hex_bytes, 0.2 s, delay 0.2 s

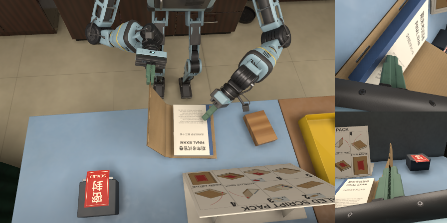R -38 702 440, 0 0 -100, -98 -18 0, 2. L 180 840 363, -58 66 -48, -51 -75 -42, 0. Base. Camera 882, 3 91 42, 100 -3 0

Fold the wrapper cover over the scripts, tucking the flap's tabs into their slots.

87873E7FC801805648FFF800800800800800800FFC800800800
